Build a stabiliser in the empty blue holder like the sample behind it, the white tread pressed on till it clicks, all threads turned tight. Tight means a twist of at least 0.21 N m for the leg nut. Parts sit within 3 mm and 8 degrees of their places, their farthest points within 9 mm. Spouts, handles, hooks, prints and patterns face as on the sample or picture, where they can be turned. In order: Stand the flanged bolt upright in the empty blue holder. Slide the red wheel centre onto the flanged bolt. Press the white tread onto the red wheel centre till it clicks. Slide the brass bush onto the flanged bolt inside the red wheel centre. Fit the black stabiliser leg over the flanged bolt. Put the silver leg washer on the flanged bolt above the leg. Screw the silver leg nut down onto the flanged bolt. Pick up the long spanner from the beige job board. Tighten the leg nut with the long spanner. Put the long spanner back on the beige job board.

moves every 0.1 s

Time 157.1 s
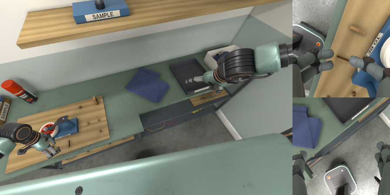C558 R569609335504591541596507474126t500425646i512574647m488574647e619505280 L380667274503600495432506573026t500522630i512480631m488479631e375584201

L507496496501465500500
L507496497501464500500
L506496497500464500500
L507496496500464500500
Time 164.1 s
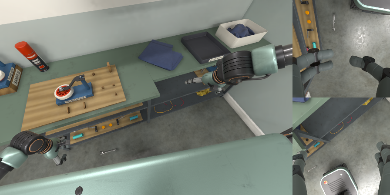C558 R569611335504591541596507474126t500425646i512574647m488574647e618505281 L395668269500600500528500404027t500523630i512479631m488479631e379586195

R501520499e500520500 L500520499e500521500
R501519499e500520500 L500519499e500520500
R500518499e500519500 L500519499e500520500
R500519499e499520500 L500519499e500521500
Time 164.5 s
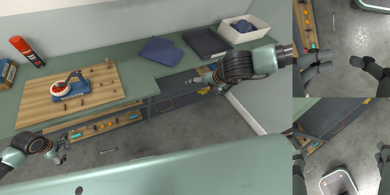C558 R569610335504591541596507474126t500425646i512574647m488574647e618506281 L395668269500600500528500404027t500523630i512479631m488479631e379587195

R500520499e500520500 L500519500e500521501
R501519499e500520500 L500519500e499520501
R501521499e499520501 L500521499e501523499
R500519499e500520500 L500519499e500520500
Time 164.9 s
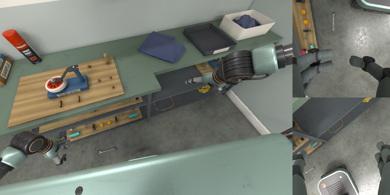C558 R569611335504591541596507474126t500425646i512574647m488574647e618505281 L395669269500600500528500404027t500523630i512479631m488479631e379586195

R500518499e500519499 L501518500e499519501
R500519499e500520500 L501520499e500521500
R500522499e499522502 L500522499e502524499
R501521499e499520501 L500520499e501521500
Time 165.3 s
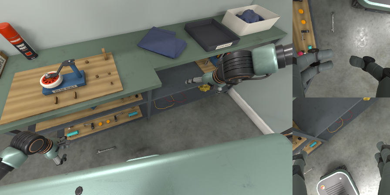C558 R569610335504591541596507474126t500425646i512574647m488574647e618506281 L395668269500600500528500404027t500523630i512479631m488479631e379587195

R501519499e500520500 L500518500e499519500
R500519499e500520500 L500519500e500521500
R500519499e500520499 L500519499e499520500
R500520499e500520500 L500520499e500520500
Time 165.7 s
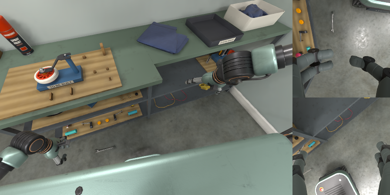C558 R569611335504591541596507474126t500425646i512574647m488574647e618505281 L395668269500600500528500404027t500523630i512479631m488479631e379586195

R500519499e499520500 L500519499e500521500
R501519499e499520500 L500520500e500521500
R501520500e499520500 L501520500e500522500
R500520500e500521500 L500520499e500521500
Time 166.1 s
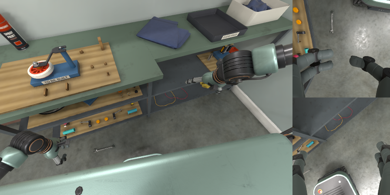C558 R569610336504591541596507474126t500425646i512574647m488574647e618505281 L395668269500600500528500404027t500523630i512479631m488479631e379586195

R500520499e500521500 L500520499e500521500
R500520499e500520500 L500520499e500521500
R500520499e500521500 L500520499e500521500
R500520499e500521500 L500520500e500521500
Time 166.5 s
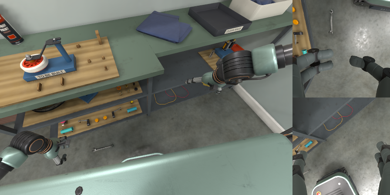C558 R569610335504591541596507474126t500425646i512574647m488574647e618505281 L395668269500600500528500404027t500523630i512479631m488479631e379586195

R501519499e500521499 L500519500e499520501
R501517499e501521498 L501517499e497516501
R500514499e502520496 L501514499e493511503
R500511499e501516497 L500511499e495509503
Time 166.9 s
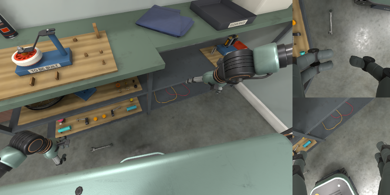C558 R569609335504591541596507474126t500425646i512574647m488574647e619505280 L395667269500600500528500404027t500523630i512479631m488479631e377584195

R500508499e500510499 L500508499e498507501
Re500504501 L500504499e501505500
R501502499
hold
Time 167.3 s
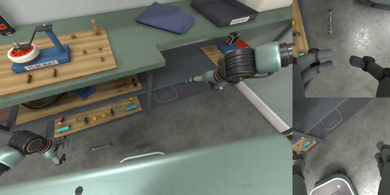C558 R569608335504591541596507474126t500425646i512574647m488574647e619505280 L395666269500600500528500404027t500523630i512479631m488479631e376582196

hold
hold
L500500500
R500503499e499503501 L500503500e500504500
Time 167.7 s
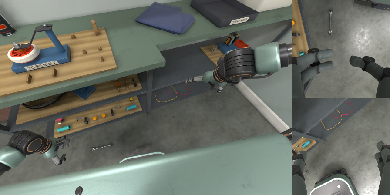C558 R569609335504591541596507474126t500425646i512574647m488574647e619505280 L395667269500600500528500404027t500523630i512479631m488479631e377583196

R500508499e499507501 L500507499e499508500
R500512500e499513500 L500512499e499512500
R500516500e500517500 L500516500e500517500
R500521499e499520501 L500521500e502524499
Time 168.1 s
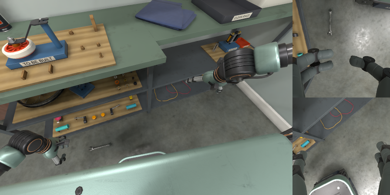C558 R569609336504591541596507474126t500425646i512574647m488574647e619505280 L395667269500600500528500404027t500523630i512479631m488479631e377583196

R500525499e498521504 L500525499e506529497
R501524500e497520504 L500525499e507530497
R501522500e499521502 L500523500e504526498
R500520499e500520500 L500519500e500521500
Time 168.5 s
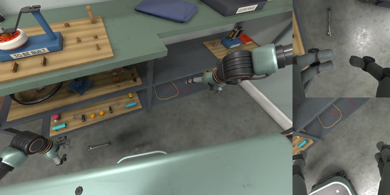C558 R569611336504591541596507474126t500425646i512574647m488574647e618505281 L395669269500600500528500404027t500523630i512479631m488479631e379586195

R500519499e499519500 L500519500e500520500
R500520499e499520501 L501520500e501522500
R500519499e500521500 L501519500e499520500
R500520499e500521500 L500520499e500520500
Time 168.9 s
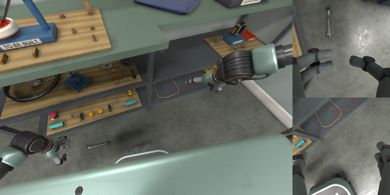C558 R569610335504591541596507474126t500425646i512574647m488574647e618504281 L395668269500600500528500404027t500523630i512479631m488479631e379585195

R500520499e500520500 L500520499e500520500
R500520500e499520501 L500520500e501522500
R500520500e500521500 L500520500e500521500
R501520499e500521500 L500520500e500521500
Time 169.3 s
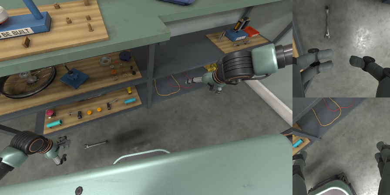C558 R569610336504591541596507474126t500425646i512574647m488574647e618503281 L395668269500600500528500404027t500523630i512479631m488479631e379585195

R501520499e500521500 L500520499e499520500
R500520499e499520500 L500520500e500521500
R500520500e499521500 L500520500e500522500
R500520499e500521500 L500520500e500521500
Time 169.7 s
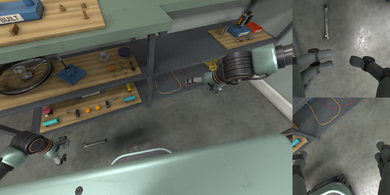C558 R569610335504591541596507474126t500425646i512574647m488574647e618504281 L395668269500600500528500404027t500523630i512479631m488479631e379585195

R500520499e500521500 L501519499e500520500
R500520499e500521500 L501519499e499520500
R500519500e500520500 L500519500e499520500
R500519500e500520499 L500520500e500520500
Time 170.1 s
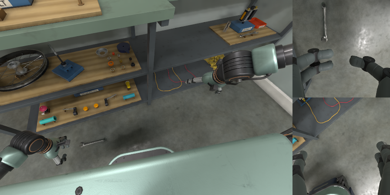C558 R569610335504591541596507474126t500425646i512574647m488574647e618504281 L395668269500600500528500404027t500523630i512479631m488479631e379584195

R501521500e500521500 L500521500e500522500
R501521499e500521500 L500521500e500522500
R500519499e501521499 L500519500e498518501
R500515499e502521495 L500515499e493511503
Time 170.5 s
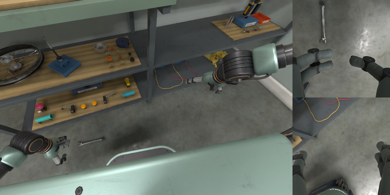C558 R569610335504591541596507474126t500425646i512574647m488574647e618503281 L395668269500600500528500404027t500523630i512479631m488479631e378584195

R500510500e502515496 L500510499e493506503
R500505500e501507498 L500505499e498505501
hold
L500500500
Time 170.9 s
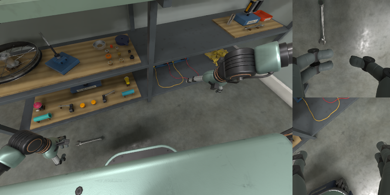C558 R569608336504591541596507474126t500425646i512574647m488574647e619504280 L395666269500600500528500404027t500523630i512479631m488479631e376582196

hold
hold
hold
L500508506
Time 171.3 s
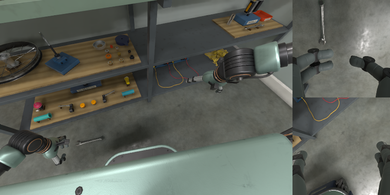C558 R569609336504591541596507474126t500425646i512574647m488574647e618504280 L395667269500600500528500404027t500523630i512479631m488479631e377583196

L500519513
L501529521
L502534525
L503539528
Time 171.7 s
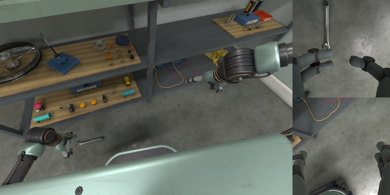C558 R569609336504591541596507474126t500425646i512574647m488574647e618504280 L395680279501600500528500404027t500523630i512479631m488479631e395607199

L503542530
L503544531
L503545530
L502545524
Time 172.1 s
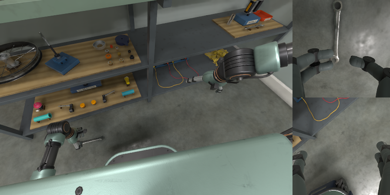C558 R569609335504591541596507474126t500425646i512574647m488574647e618504280 L397699291501600500528500404027t500523630i512479631m488479631e413621215

L502546519
L501538511
L500527505
L499516501
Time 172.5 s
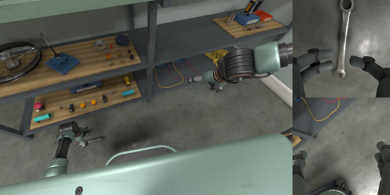C558 R569609335504591541596507474126t500425646i512574647m488574647e618504280 L397714296500600500528500404027t500523630i512479631m488479631e419623226

hold
hold
hold
hold
L500500501
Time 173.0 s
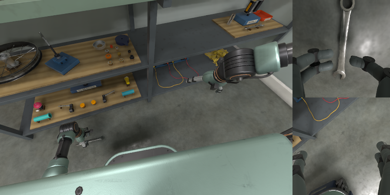C558 R569609335504591541596507474126t500425646i512574647m488574647e619504280 L397715296500600500528500404027t500523630i512479631m488479631e419623227

L500500502
hold
hold
L500507500
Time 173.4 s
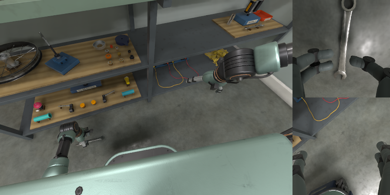C558 R569609335504591541596507474126t500425646i512574647m488574647e618504280 L397715296500600500528500404027t500523630i512479631m488479631e419623227

L500515500500501500500
L500520500500502500500
L500520500
L500516499
